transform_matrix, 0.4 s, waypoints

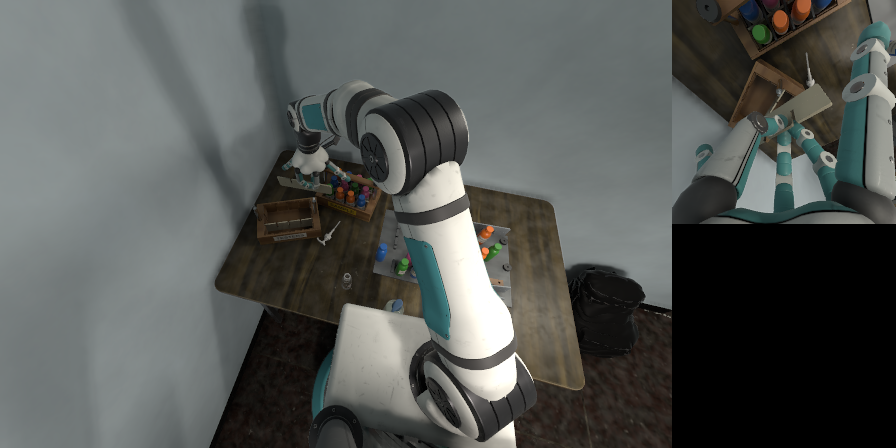R 545 387 248, 0 0 -100, -100 4 0, 3, tips 0 -6 145, 106 -34 135, 6 9 148, -6 9 148, -104 -34 137. Base. Camera 9 203 923, 51 10 -86, 20 -98 0
matrix: -0.039 -0.999 -0.001 0.545 -0.999 0.039 0.001 0.387 -0.001 0.001 -1.000 0.248; gripper: 0.003; thumb: 0.000 -0.006 0.145; index: 0.106 -0.034 0.135; middle: 0.006 0.009 0.148; ring: -0.006 0.009 0.148; little: -0.104 -0.034 0.137
base: 0.000 0.000 0.000

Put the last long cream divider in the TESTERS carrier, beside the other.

matrix: 0.316 -0.949 0.002 0.547 -0.949 -0.316 0.002 0.449 -0.001 -0.003 -1.000 0.240; gripper: 0.000; thumb: 0.000 0.005 0.138; index: 0.108 -0.035 0.134; middle: 0.001 0.001 0.143; ring: -0.001 0.001 0.142; little: -0.106 -0.034 0.136
